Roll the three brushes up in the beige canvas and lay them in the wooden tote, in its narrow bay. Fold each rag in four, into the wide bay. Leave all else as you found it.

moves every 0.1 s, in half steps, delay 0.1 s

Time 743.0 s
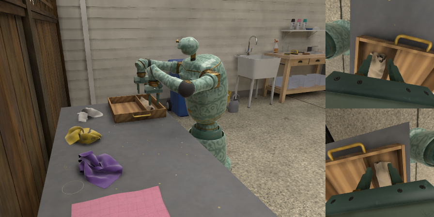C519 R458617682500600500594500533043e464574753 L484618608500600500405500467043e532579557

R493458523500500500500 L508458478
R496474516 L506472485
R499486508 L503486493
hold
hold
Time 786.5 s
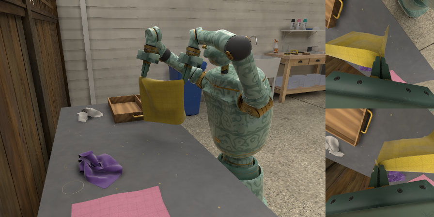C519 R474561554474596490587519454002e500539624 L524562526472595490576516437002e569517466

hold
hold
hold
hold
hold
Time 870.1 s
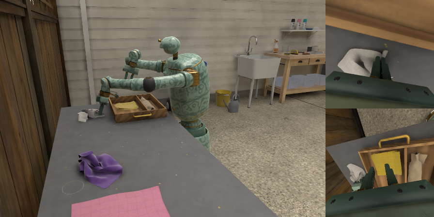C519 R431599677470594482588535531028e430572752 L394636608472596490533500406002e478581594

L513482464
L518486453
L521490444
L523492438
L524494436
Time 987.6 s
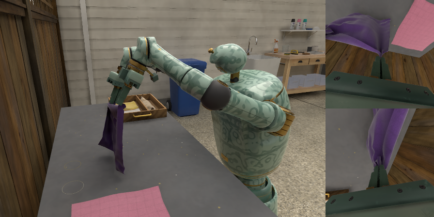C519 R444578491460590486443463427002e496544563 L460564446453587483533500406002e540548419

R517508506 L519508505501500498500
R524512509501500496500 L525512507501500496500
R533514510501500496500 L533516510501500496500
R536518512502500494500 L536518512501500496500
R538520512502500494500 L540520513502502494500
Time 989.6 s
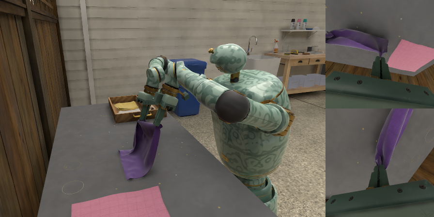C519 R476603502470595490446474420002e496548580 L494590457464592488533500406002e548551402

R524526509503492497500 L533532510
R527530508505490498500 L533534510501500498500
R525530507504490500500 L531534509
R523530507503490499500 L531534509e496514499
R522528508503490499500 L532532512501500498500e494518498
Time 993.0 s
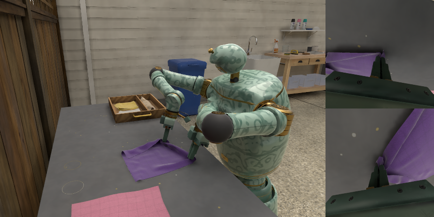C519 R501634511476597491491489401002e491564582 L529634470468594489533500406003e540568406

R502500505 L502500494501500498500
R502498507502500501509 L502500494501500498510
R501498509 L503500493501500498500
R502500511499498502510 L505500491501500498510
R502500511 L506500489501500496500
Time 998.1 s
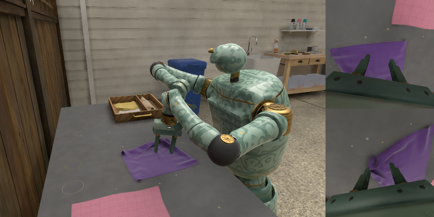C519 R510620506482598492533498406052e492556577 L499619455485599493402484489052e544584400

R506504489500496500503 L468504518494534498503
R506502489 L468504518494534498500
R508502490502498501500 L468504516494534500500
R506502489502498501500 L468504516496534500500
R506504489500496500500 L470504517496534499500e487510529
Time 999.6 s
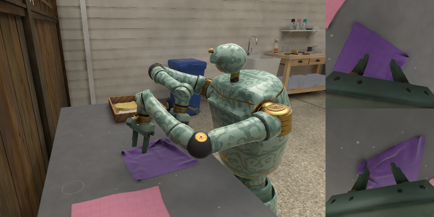C519 R515624498484598493541500409058e491556565 L472623468485599492436496577058e531594428

R505502491500496500500 L473502515496530499500
R505502493 L478502513496526500500
R504500495 L483502511497518501500
R503500497 L489500507497512501500
L495498502
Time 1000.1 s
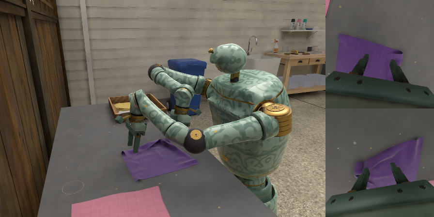C519 R516624496484598492543500410058e490557563 L466624472485599493455500589058e529595436

hold
hold
hold
R500504500501498498500 L500504500
R500510500501498498494 L496510499501500498493
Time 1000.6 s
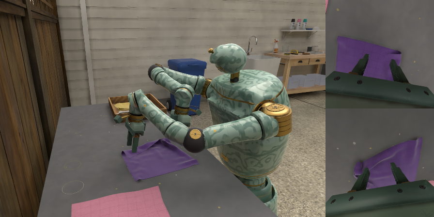C519 R516624496484598492543500410058e490557563 L465624472485599492456500590058e529595437

R500518500502496501500 L493518497
R500524500502496501493 L489524494503500499493
R500530500500494500493 L488530493503500499500
R500534500500494500493 L484536492503500497493
R499534502500494500493e494532498 L485534494501500496500
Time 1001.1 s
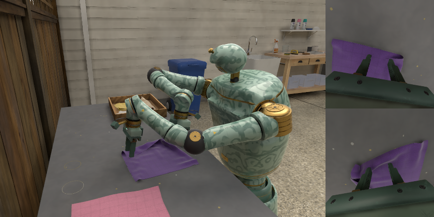C519 R515631496485599493547500412042e489561562 L463631470487599494456500590039e529597438

R500530500502494501494e493534497 L487528495501500498493
R500520500e494524498 L493520497
R500512500499498502500e498512499 L494514498501500498500
R500504500
hold
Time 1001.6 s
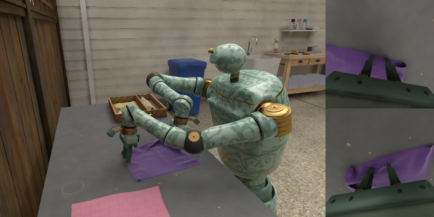C519 R515637496485599493550501413036e488568561 L460637469490599495456500590032e529598441

L502500501
L501500498501500503497
hold
L502498501500500500500
hold
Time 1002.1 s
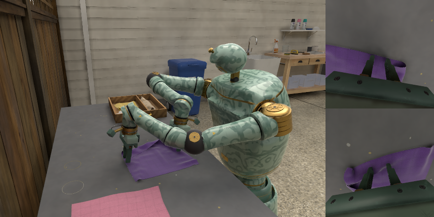C519 R515637496485599492550501413036e488568561 L460637469488599495457499590029e529599441

hold
hold
R502502501 L502500501
R502504501 L502504501
R500506500 L502506501
R500504500 L500506500
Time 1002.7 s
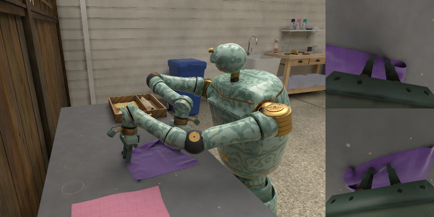C519 R515637496485599492550501413036e488568561 L460638469489599495457500590029e529599441

R502504501 L500506500
R502504501 L502506501
R502506501 L502506501
R502506501 L500506500
R502506501
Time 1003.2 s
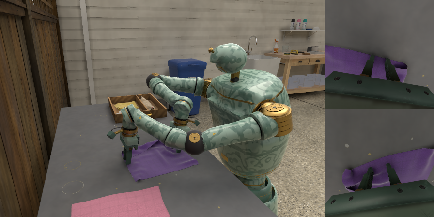C519 R515638496484598492550501413036e488569561 L460639469489599495457500590029e530599441

R500506500501500498493 L500506500500500500496
hold
hold
hold
R499504502500500500497 L500504500500500500497
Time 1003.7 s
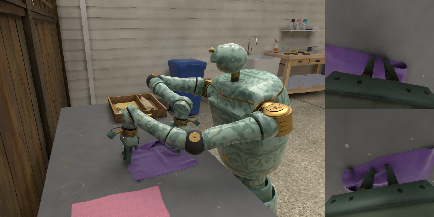C519 R515639496485599493550501413029e488569561 L460639469489599495457500590026e530599441

R500504500500500500497
R502504501500500500494 L502506501502500501496
hold
R500504500500500500496 L500506500501500498497
hold
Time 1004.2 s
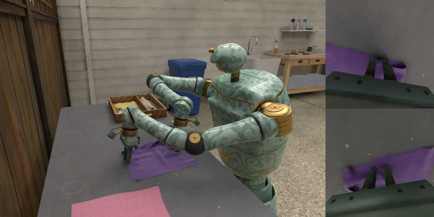C519 R515638496485599493550501413018e488569561 L460639469488599495457499590017e530600441

R499506502500500500495 L500504500500500500496
hold
R500504500500500500495 L500506500500500500495
hold
R500504500500500500497 L500506500500500500497
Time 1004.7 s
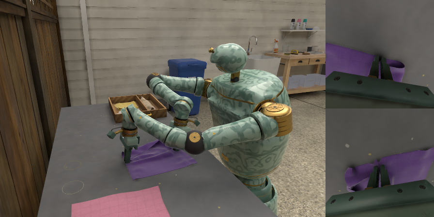C519 R515638496484598493550501413006e488569561 L460639469489599495457500590007e530599441

hold
R500506500
hold
R500506500501500498497 L501506498500500500497
hold
hold
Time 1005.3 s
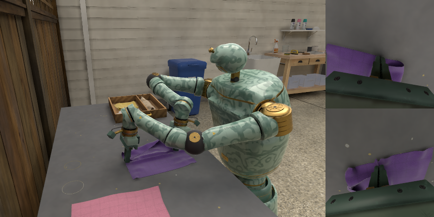C519 R515638496485599493550501414002e488569561 L460639469489599495457500590002e530599441

R500504500500500500504 L500506500500500500504
L500504500
R500500500500502500500 L500502500
R502496501 L501496498
R502486501500502500500 L501486498
R501476503499502502500 L500476500
R501466503499504502500 L499466502
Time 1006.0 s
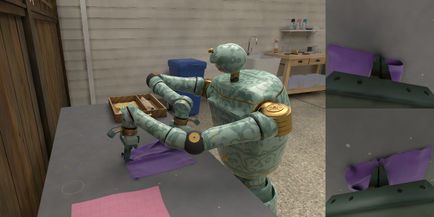C519 R515637496485599493549501413002e488568561 L460637469489599495457500590002e529599441

R500462504500504500500 L499460504502500501500
R500456504502504501500 L498454506504500501500
R502450507506506502500 L498450510506502502500
R501446509507506503500 L498446512505502504500
R500444511506506502500 L496444511504502506500
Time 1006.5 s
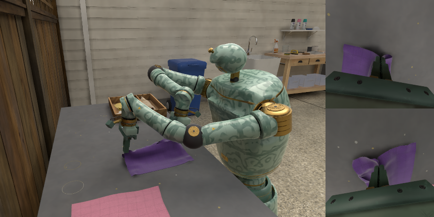C519 R515624498482598496545504411002e491555562 L459625471487599498457496590002e528592442

R498444510506506502500 L495444513504502506500
R498446512507506503500e518458504 L494446515507502505500
R499448515509504504500 L493446519509502505500
R499450519509504504500 L493450523508502507500
R497452525511506504500 L492452531509502510500
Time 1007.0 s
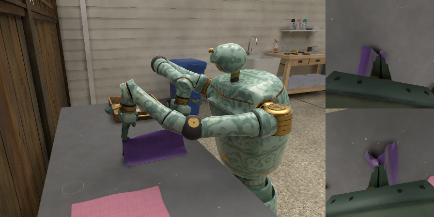C519 R514611501480598502541511410002e495546564 L457612475482598504459489591002e527585443

R498456529513506505500 L491454535511502511500
R497458531513504505500 L492458538511504511500
R494458532515504506500 L491460541511504511500
R495464530513504505500 L490464537512504509500
R497470525511504504500 L492468531510502508500
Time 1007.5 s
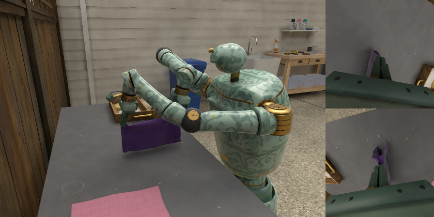C519 R513600508476596514537522410002e501535567 L454601484474596513463478590002e527580447

R500478517507504503500 L494478521506502507500
R500486511506502502500 L497486514
L500494506502500501500
R501498503 L501498503502500501500
hold
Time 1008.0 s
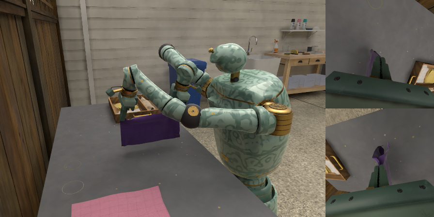C519 R512596511474595519534527410002e505530569 L453597489472594517465473590002e527577450

L501498498
hold
hold
hold
hold
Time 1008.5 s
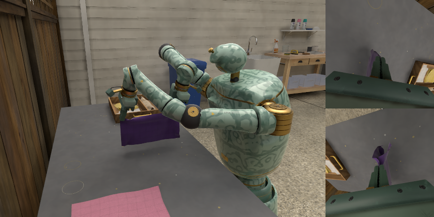C519 R512596512474595519534527410002e505530569 L453597488471594518465472590002e527577449

hold
hold
hold
hold
hold
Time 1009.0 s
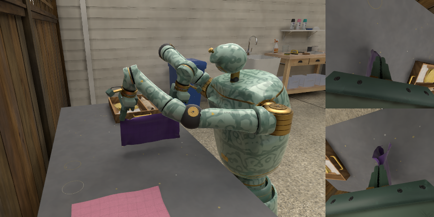C519 R512596512474595519535527410002e505530569 L453597488471594518465472590002e527577449

hold
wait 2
R503504499 L502504501
R503508499502500501500 L502508501
R501518498 L501518498501500503500
R501524498502500501500e486518486 L501524496503500503500
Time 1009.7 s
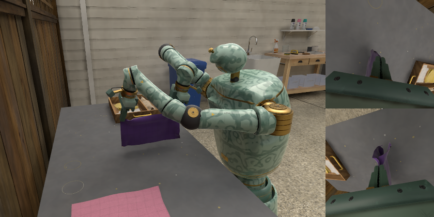C519 R512597511474594520534528410002e504531568 L453598489471594518465472590002e527579448

R502530494504500501500 L502530494504500501500
R506532489504500501500 L505532491504500501500
R509528482504500501500 L508526484504500501500
R512524475504500501500 L509522476504502501500
R512518468 L511518472504502500500
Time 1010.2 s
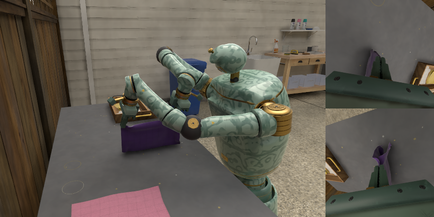C519 R513605509473594522534531411002e502534562 L454605486469593520466469589002e527587443

R513516464502502501500 L513516466504502500500
R514514463504502501500 L512514464504502500500
R515514461 L512516464504502500500
R514516463504500500500 L513518464504502500500
R513520464504502500500 L513520464504502500500
